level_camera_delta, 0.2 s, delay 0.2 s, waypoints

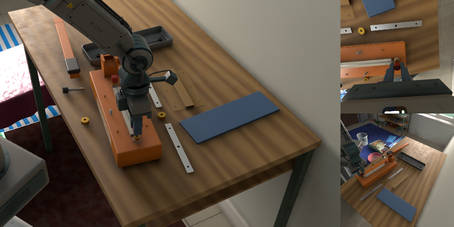R -55 798 816, 1 100 0, 32 0 -95, 17. Base. Camera 909, 3 68 74, 100 -4 0

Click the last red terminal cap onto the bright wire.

R500508501501500500483 B500500500
